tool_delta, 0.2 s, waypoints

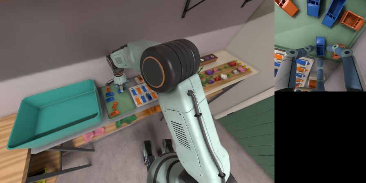R -117 559 413, 0 100 0, -22 0 98, 41, tips 0 -28 147, 25 14 147, -25 15 146. Camera 592, 0 83 56, 100 0 0

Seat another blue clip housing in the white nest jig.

R507495501500500500501t500500500i500500500m500500500
